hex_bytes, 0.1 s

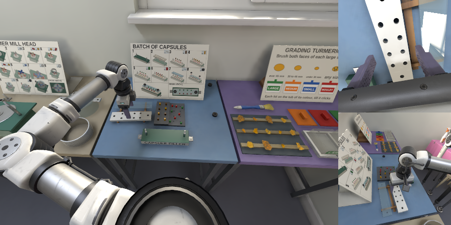R -197 525 468, 0 100 0, -3 0 100, 73. Base. Camera 594, 0 76 65, 100 0 0

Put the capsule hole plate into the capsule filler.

807800828800800800561800800800
